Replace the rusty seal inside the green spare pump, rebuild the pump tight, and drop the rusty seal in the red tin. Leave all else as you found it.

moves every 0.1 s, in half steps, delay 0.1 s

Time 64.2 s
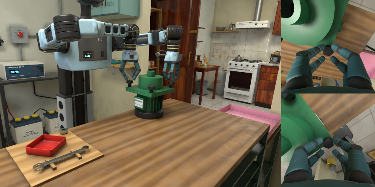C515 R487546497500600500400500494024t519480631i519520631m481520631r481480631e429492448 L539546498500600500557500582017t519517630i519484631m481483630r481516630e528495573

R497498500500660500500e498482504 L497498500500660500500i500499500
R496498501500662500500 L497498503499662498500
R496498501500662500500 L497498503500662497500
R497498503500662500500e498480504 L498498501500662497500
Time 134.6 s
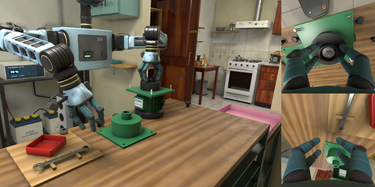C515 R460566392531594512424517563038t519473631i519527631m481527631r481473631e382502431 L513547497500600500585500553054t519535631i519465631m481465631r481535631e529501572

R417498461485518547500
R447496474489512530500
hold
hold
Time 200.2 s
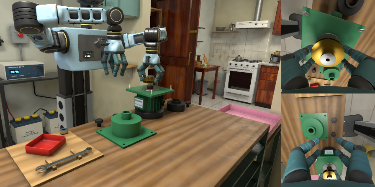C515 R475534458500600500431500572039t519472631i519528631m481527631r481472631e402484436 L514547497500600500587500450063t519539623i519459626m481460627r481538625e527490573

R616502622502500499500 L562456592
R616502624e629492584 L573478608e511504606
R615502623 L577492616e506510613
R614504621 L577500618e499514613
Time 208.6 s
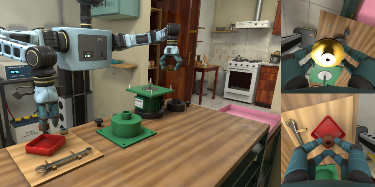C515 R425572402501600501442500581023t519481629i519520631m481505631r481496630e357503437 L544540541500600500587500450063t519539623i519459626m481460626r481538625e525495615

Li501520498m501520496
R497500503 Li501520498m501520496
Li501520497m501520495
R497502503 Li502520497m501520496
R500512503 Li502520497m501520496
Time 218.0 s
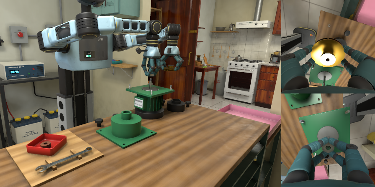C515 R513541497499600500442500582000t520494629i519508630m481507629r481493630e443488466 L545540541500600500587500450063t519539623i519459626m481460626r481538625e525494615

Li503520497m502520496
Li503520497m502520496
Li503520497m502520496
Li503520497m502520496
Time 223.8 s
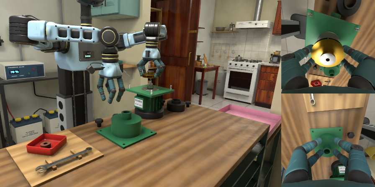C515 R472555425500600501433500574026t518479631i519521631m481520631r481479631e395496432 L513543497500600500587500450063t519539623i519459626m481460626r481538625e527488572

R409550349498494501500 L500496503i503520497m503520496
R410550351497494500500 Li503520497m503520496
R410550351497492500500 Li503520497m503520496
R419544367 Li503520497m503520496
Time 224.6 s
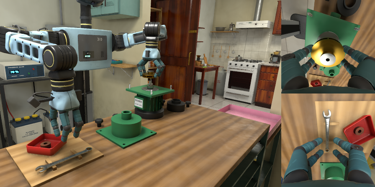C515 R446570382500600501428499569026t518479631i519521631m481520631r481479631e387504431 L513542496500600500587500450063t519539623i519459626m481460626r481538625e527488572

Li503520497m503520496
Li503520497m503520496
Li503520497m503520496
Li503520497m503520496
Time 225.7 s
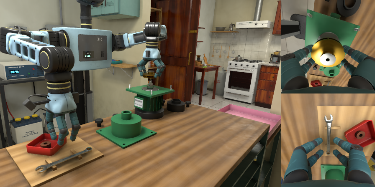C515 R446570380500600500427500569026t518479631i519521631m481520631r481479631e388505431 L513543497500600500587500450063t519539623i519459626m481460626r481538625e527488573

Li504520497m503520496
Li504520497m503520496
Li504520497m503520496
Rt500498501i500503501m500503501r500497501 Li504520497m503520496
Rt500487503i500514503m500514503r500487503 Li504520497m503520496
Rt500473503i500525503m500527503r500471503 Li504520497m503520496
Rt500462500i500538500m500539500r500465500 Li504520497m503520496
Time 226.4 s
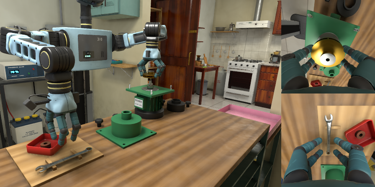C515 R446570380500600500427500569032t518476632i519524632m481524632r481476632e388505431 L514543497500600500587500450063t519539623i519459626m481460626r481538625e527488573

Rt500469498i500535497r500466497 Li504520497m503520496
Rm500522497r500477497 Li504520497m503520496
Rt500491498m500512497 Li504520497m503520496
Ri500505499r500494499 Li504520497m503520496
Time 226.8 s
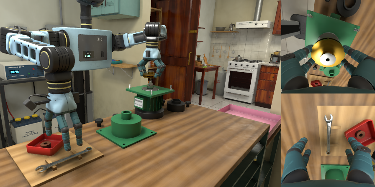C515 R446570380500600500427500569107t518438632i519561632m481560633r481440632e388505431 L514543497500600500587500450063t519539623i519459626m481460626r481538625e527488573

Li504520497m503520496
L500498503i504520497m503520496
L500500503i504520497m503520496
L500504503i504520497m503520496
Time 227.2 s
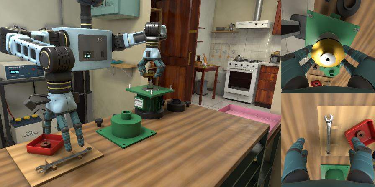C515 R446570380500600500427500569112t518434631i519566631m481566631r481434631e388505431 L514543497500600500587500450063t519539623i519459626m481460626r481538625e527488573

L500508503i504520497m503520496
L498510504i504520497m503520496
L498512504i504520497m503520496
L498512504i504520496m503520496
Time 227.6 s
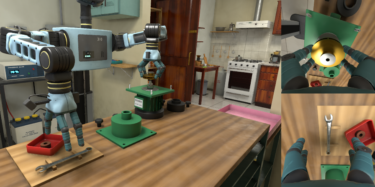C515 R446570380500600500427500569112t518434631i519566631m481566631r481434631e388505431 L514544497500600500587500450063t519539623i519459626m481460626r481538625e527489573

L498512504i504520496m503520496
L500512503i504520497m503520496
L500512503i504520497m503520496
L500512503i504520497m503520496
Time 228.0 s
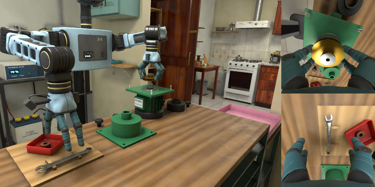C515 R446570380500600500427500569112t518434631i519566631m481566631r481434631e388505431 L514547497500600500587500450063t519539623i519460626m481460626r481538625e527490573

L498512504i504520497m503520496
L498512504i504520497m503520496
L500512503i504520497m503520496
L500514503i504520497m503520496r499482497
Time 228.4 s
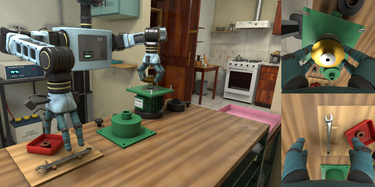C515 R446570380500600500427500569112t518434631i519566631m481566631r481434631e388505431 L513549497500600500587500450063t519539623i519460626m481460626r481538625e527491573

L498514504i504520497m503520496r499482497
L498512504i504520497m503520496
L498512504i504520497m503520496
L498512504i504520497m503520496
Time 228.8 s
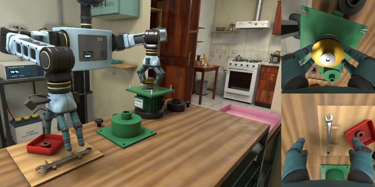C515 R446570380500600500427500569112t518434631i519566631m481566631r481434631e388505431 L514552497500600500587500450063t519539623i519460626m481460626r481538625e528492573

L498512504i504520497m503520496
L498510504i504520497m503520496
Li504520497m503520496r499482497
Li504520497m503520496r499482497
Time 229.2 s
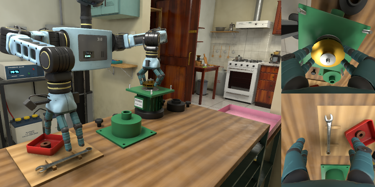C515 R446570380500600500427500569112t518434631i519566631m481566631r481434631e388505431 L514554497500600500587500450063t519539623i519460626m481460626r481538625e528493572

Li504520497m503520496r499482497
Li504520497m503520496
Li504520497m503520496r499482497
Li504520497m503520496r499482497
R498508504t500512500i500488500m500488500r500512500 L498498504t500494500i502510499m501510499r500491499
R498526504 Lt500499500i500499500m500499500r500499500
R498542504t500511500i500489500m500488500 Lt500502504i500498504m500498504r500502504
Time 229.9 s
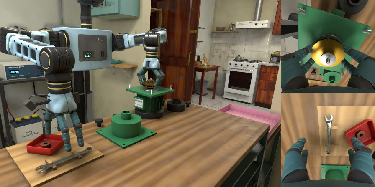C515 R446571380500600500427500569105t518440632i519561632m481561632r481439632e388505431 L513554497500600500587500450064t519540623i519459626m481460626r481539625e528493572

R498550504t500510499i500489499m500489499r500509499 L500496503t500502507i500496505m500496505r500504506
R498544504t500511499i500489500m500489499r500510499 L500482503t500508508i500491505m500491505r500509507
R498528504t500511495i500489496m500489494r500511498 L500462503t500510506i500493503m500493503r500510505
Rt500513487i500488488m500487487r500511491 L508432512t500507502i500495501m500495501r500507502
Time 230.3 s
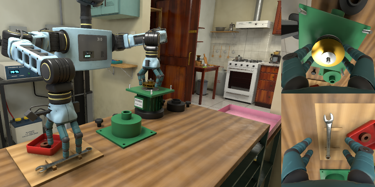C515 R446578380500600500427500569078t518454631i519548631m481547631r481451631e389508431 L513553497500600500587500450077t519546631i519453631m481453631r481545631e528493572

Rt500516483i500485484m500483483r500514486 L518406527r500503500
Rt500513485i500485484m500486485r500516483 L535418554t499499499
Rt500510489i500488487m500489488r500513486 L556466584r500500499
Rt500508494i500491491m500492493r500510490 L572522607e514516603
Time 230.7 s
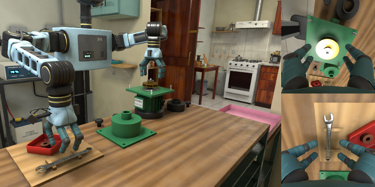C515 R446579380500600500427500569044t519471614i519531616m481530615r481468617e389508431 L517541501500600500587500450084t519550631i519450632m481450631r481550632e528489576

R501498504t500509497i500492495m500492496r500508494 L580562616
Rt500503499i500492498m500492498r500508497 L581582617
Rt500504499i500497499m500498499r500505498 L581590617
Rt500502500i500496500m500497500r500505499 L578592617
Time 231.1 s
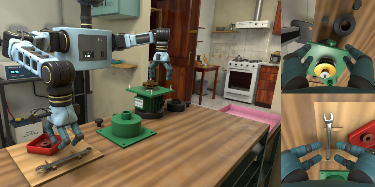C515 R446579380500600500427500569027t519479609i519522609m481521609r481478610e390508431 L529549518499600499587500450083t518550631i519450632m481450631r481550631e530493593

Rt500503499i500498498m500498498r500503498 L578592617
Rt500501500i500499500m500499500r500501500 L578594617
Rt500503499i500496498m500495498r500504498 L579594614
Rt500500501i500499500m500499500r500501500 L571604605
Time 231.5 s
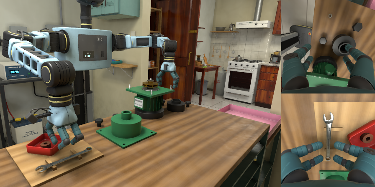C515 R446579380500600500427500569022t519481609i519519609m481519609r481481609e390508431 L542564536499600500587501450083t518550631i519450632m481450631r481550631e528500610

L559616589
Ri500501501m500501501r500499501 L542618564e493524519
Rt500499500 L525604539
L511574519
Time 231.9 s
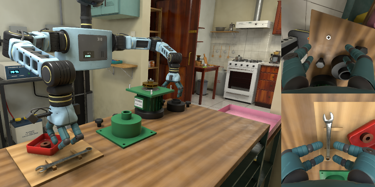C515 R446579380500600500427500569021t519482610i519518609m481518609r481482609e390508431 L551582549499600500587501450083t518550631i519450632m481450631r481550631e525505618

L502542509
hold
hold
hold
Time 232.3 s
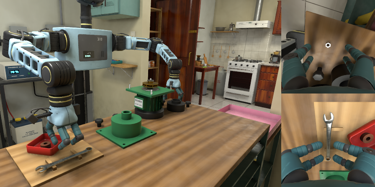C515 R446579380500600500427500569022t519481609i519519609m481518609r481482609e390508431 L552589551499600500587501450083t518550631i519450632m481450631r481550631e525507618

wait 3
L499500498
R497500500
hold
L497498500
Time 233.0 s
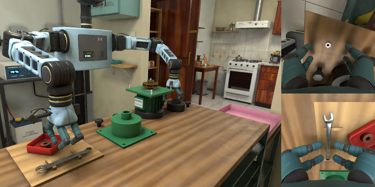C515 R446579380500600500427500569022t519481609i519519609m481518609r481482609e390508431 L552589551500600500587500450083t518550631i519450632m481450631r481550631e525507617

hold
hold
hold
R498516501 Lt500494500i500505500m500505500r500494500
R498536501 Lt500488490i500511491m500511489r500488489
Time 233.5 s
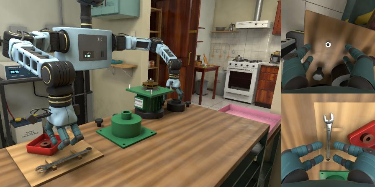C515 R446580380500600500427500569022t519481609i519519609m481518609r481482609e390508431 L552589550500600500587500450083t518550631i519450632m481450631r481550631e525507617

R500556500500502500500 Lt500487487i500511490m500512488r500488488
R500564500 Lt500484483i500516484m500517483r500483483
R498562501 Lt500488487i500514485m500514486r500487486
R498554501 Lt500490490i500512488m500511489r500489489
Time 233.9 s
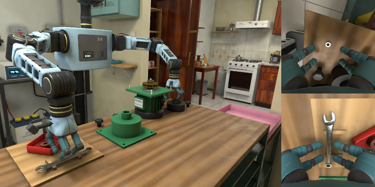C515 R446588380500600500428500569022t519481609i519519609m481518609r481482609e392512431 L552589550500600500587500450051t519532617i519465620m481466618r481534618e525507617

R497536503 Lt500491495i500509491m500509493r500491493
Lt500491497i500508495m500508496r500492496
Lt500492499i500509497m500510498r500491498
L498502501i500508499m500506499r500494499
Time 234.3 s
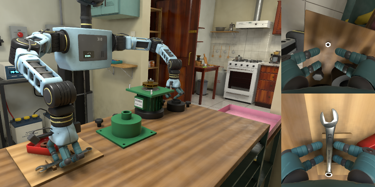C515 R446594380500600500428500569022t519481609i519519609m481518609r481482609e394515432 L552589550500600500587500450028t518520609i519477610m481477610r481523609e525507617

L498514501m500505500r500495500
L497530503t500498499i500502499m500502499r500498499
L498540504t500496498i500504497m500505497r500495497
L500542503499500498500t500500501i500501500m500501500r500499500
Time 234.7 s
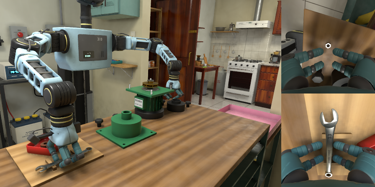C515 R446594380500600500428500569022t519481609i519519609m481518609r481482609e394515432 L552592550500600500587500450017t518516609i519483609m481483609r481517609e525508617

L500530503t500501501
L498518501
Lm500499501
hold
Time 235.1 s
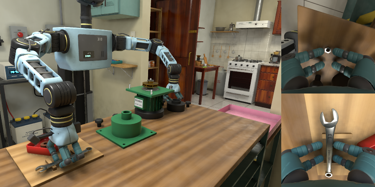C515 R446594380500600500428500569022t519481609i519519609m481518609r481482609e394515432 L552597551500600500587500450016t518517609i519484609m481484609r481516609e526509616

hold
L498498501
Lt500495500i500505500m500505500r500495500
hold
Lt500495500m500505500
Lt500495500i500505500m500505500r500495500
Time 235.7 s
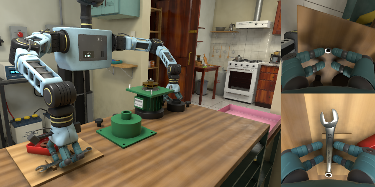C515 R446594380500600500428500569022t519481609i519519609m481518609r481482609e394515432 L552597551500600500587500450011t518513609i519487609m481487609r481513609e526509616

Lt500500499i500499500m500505500r500495500
Lt500501500i500499500m500505500
Lm500505500r500495500
Lt500499499i500502499m500501499r500500499
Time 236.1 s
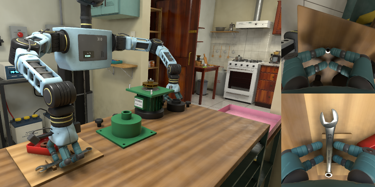C515 R446594380500600500428500569022t519481609i519519609m481518609r481482609e394515432 L552596551500600500587500450009t518512609i519487609m481492609r481508609e526509616

Lt500497499i500505498m500502498r500498498
Lt500496498i500505497m500502497r500498497
hold
Lr500497498
Lm500503499
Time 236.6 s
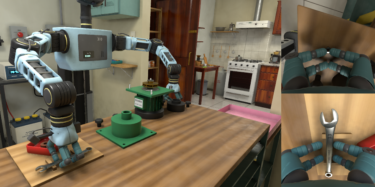C515 R446594380500600500428500569022t519481609i519519609m481518609r481482609e394515432 L552596551500600500587500450004t518510608i519490608m481494608r481507608e526509616

Lt500498499i500503499m500503498r500497498
Li500504498m500504497r500496498
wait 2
L498498501
L498490501
L497470500
L495444497500498500500
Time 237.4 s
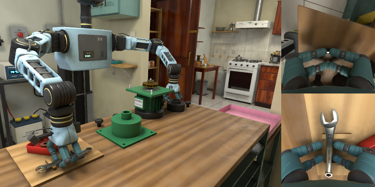C515 R446594380500600500428500569022t519481609i519519609m481518609r481482609e394515432 L552596551500600500587500450003t518510608i519490608m481494608r481506608e526509616

L485410479500490500500
L471382456500480500500
L449376425500466500500e513464463
R498500501 L433380399501454502500e524460432
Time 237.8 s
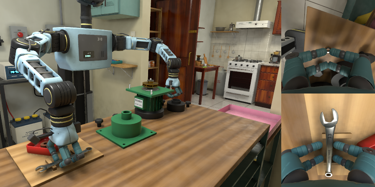C515 R446594380500600500428500569022t519481609i519519609m481518609r481482609e394515432 L550585548500600499589499454003t518510608i519490608m481494608r481506608e525507617

L423388382501446502500
L417394374501442502500
L414396371500442500500
L414398371500440500500
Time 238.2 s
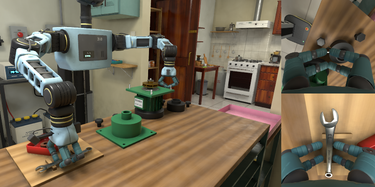C515 R446594380500600500428500569022t519481609i519519609m481518609r481482609e394515432 L540567531500600500598500478003t518510608i519490608m481494608r481506608e529500606

L414398371500440500500
L414398371498440501500e491448369
L414402374498442501500e478446366
L419412383498444501500
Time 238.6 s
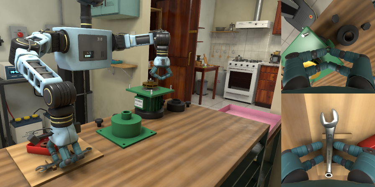C515 R446594380500600500428500569022t519481609i519519609m481518609r481482609e394515432 L527551511501600501599499510003t518510608i519490608m481494608r481506608e530494587

L436452410498456501500
L458492441498470501500
L480514473
hold
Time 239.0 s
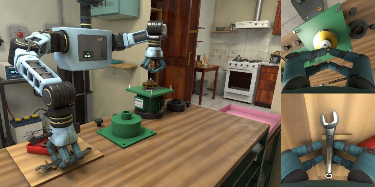C515 R446594379500600500428500569022t519481609i519519609m481518609r481482609e394515432 L516541494500600501594499535003t518510608i519490608m481494608r481506608e526488570

L498506501
hold
hold
hold
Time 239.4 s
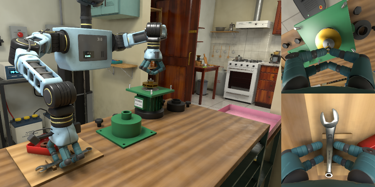C515 R446594380500600500428500569022t519481609i519519609m481518609r481482609e394515432 L515543493500600501592500538003t518510608i519490608m481494608r481506608e526488569

hold
L501500504
hold
Lt500497498i500504499
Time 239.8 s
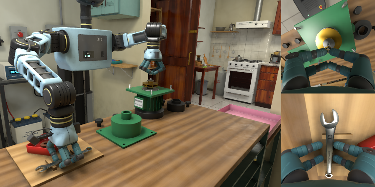C515 R446594380500600500428500569022t519481609i519519609m481518609r481482609e394515432 L515543493500600500593500538003t518510608i519490608m481494608r481506608e526488569

hold
hold
L501506504499500498500
L502512506
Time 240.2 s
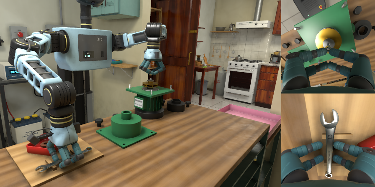C515 R446594380500600500428500569022t519481609i519519609m481518609r481482609e394515432 L515543493500600500593500538003t518509608i519490609m481494608r481506608e526488569

L502518506i500505496
L502520506
L501518504
L500516503
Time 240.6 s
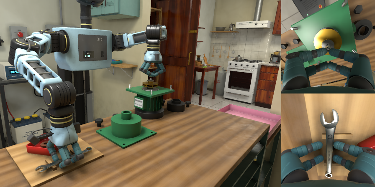C515 R446594380500600500428500569022t519481609i519519609m481518609r481482609e394515432 L515546493501600500593500538003t518509607i519490610m481494608r481506608e526489569

L500512503
L500510503
L500510503
L500510503
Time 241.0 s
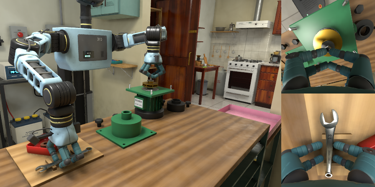C515 R446594380500600500428500569022t519481609i519519609m481518609r481482609e394515432 L515548493500600500593500538003t518510608i519490609m481494608r481506608e526490569

L501508502
L500504503
L501502504
Li500505497m500504498r500496498
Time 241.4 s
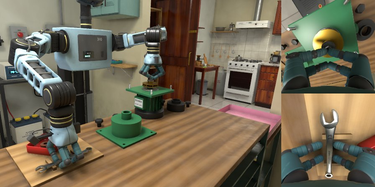C515 R446594380500600500428500569022t519481609i519519609m481518609r481482609e394515432 L515549493500600500593500538000t518507606i519491608m481494608r481506608e526491569

Lt500499501
hold
Lm500505497r500495497
L501500504t500499500
hold
Li500505497
Lr500496497
Lm500504497
hold
Lt500501501i500503498m500502498r500499498
L504498505t500505502i500498500m500495500r500505500
L504496505t500509502i500494501m500489501r500510501
